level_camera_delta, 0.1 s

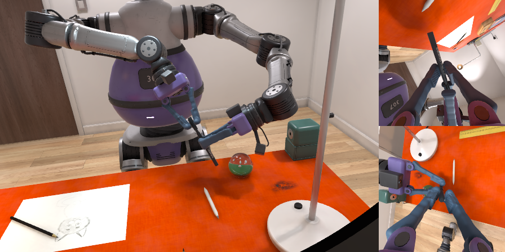R -21 312 675, 42 81 -40, -89 46 0, 11. L 12 362 656, -89 46 0, -14 -26 -96, 8. Camera 498, -4 43 90, 100 8 0

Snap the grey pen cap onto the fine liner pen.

R504508497500500500490 L500500500500500500492
